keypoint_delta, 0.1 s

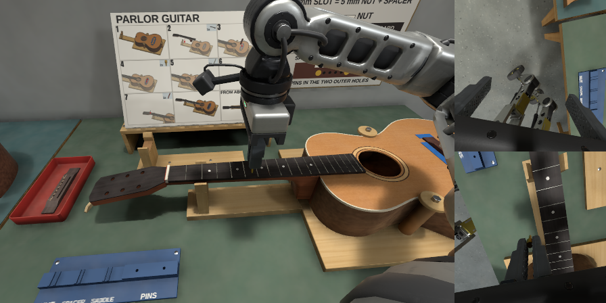R 48 264 285, -2 100 -1, -9 1 100, 8. L -399 247 -50, 1 100 0, 34 -1 94, 110. Base. Head -30 41. Camera 1281, 0 66 75, 100 0 0

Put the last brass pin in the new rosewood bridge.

R554500535501500508502500492 L500500500500500500500500500 B500500500
